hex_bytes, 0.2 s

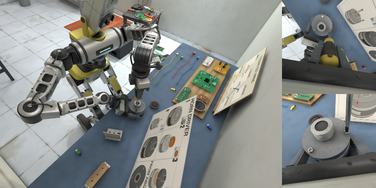R 49 733 494, 86 50 8, 9 0 -100, 92. L 42 546 456, 0 100 0, 28 0 -96, 32. Base. Camera 1538, 8 77 64, 99 -10 0

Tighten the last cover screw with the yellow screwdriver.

8008008008008008003328097F080180F7F0DB0D71800800800
